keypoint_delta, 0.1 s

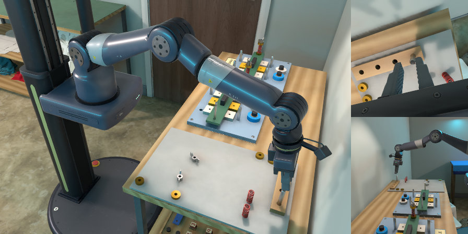R 299 636 533, 19 98 -9, -43 0 -90, 24. Base. Camera 1531, 0 62 79, 100 -1 0

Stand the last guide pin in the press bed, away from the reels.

R501501498500500498501500498 B500500500
